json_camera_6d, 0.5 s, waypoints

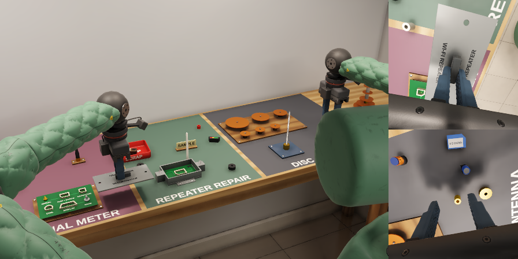R 496 -51 1588, 1 88 47, 36 44 -82, 48. L -213 126 1249, 2 88 47, 39 43 -81, 11. Camera 1560, -2 -88 -47
{"right": {"position": [0.496, -0.051, 1.588], "rotation": [0.932, -0.182, 0.312, 0.361, 0.436, -0.824], "gripper": 0.048}, "left": {"position": [-0.213, 0.126, 1.249], "rotation": [0.919, -0.197, 0.340, 0.393, 0.427, -0.815], "gripper": 0.011}}

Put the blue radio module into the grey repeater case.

{"right": {"position": [0.584, -0.039, 1.607], "rotation": [0.981, -0.108, 0.160, 0.193, 0.460, -0.867], "gripper": 0.048}, "left": {"position": [-0.213, 0.126, 1.248], "rotation": [0.920, -0.197, 0.339, 0.392, 0.427, -0.815], "gripper": 0.000}}
